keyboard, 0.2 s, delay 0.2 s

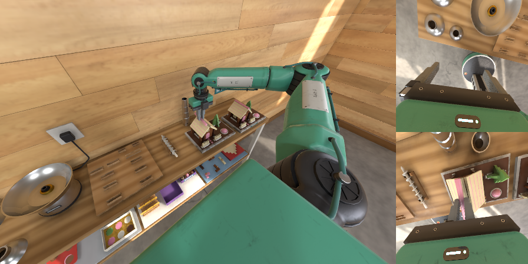R 15 444 545, 1 100 0, 85 -1 52, 12. L -539 284 -10, 0 100 0, 78 0 63, 110. Base. Camera 599, 0 71 70, 100 0 0

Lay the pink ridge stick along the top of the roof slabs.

R> d1 x3
